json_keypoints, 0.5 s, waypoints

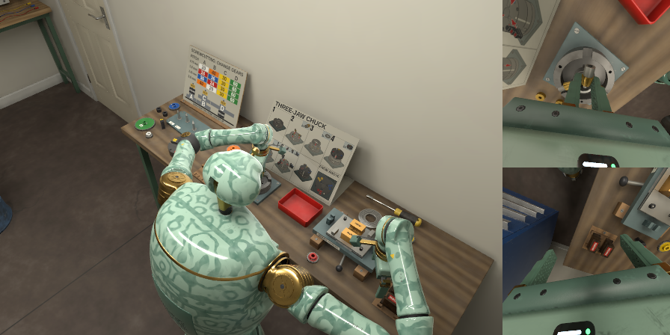R 322 -376 215, 0 0 -100, 80 59 0, 110. L 482 235 92, -1 0 -100, -92 -40 1, 18. Base. Camera -302 -519 1212, 49 51 -71, 70 -72 -3
{"right": {"points": [321.5, -375.6, 335.2, 269.4, -414.4, 215.2, 373.9, -337.1, 215.3]}, "left": {"points": [483.0, 235.4, 211.5, 464.8, 227.9, 91.7, 499.3, 243.0, 91.4]}, "base": [0.0, 0.0, 0.000]}

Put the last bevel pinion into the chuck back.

{"right": {"points": [321.4, -375.7, 335.5, 269.4, -414.3, 215.4, 373.9, -337.0, 215.6]}, "left": {"points": [489.6, 225.5, 192.0, 477.0, 217.2, 72.0, 502.9, 232.3, 72.0]}, "base": [0.0, 0.1, 0.000]}
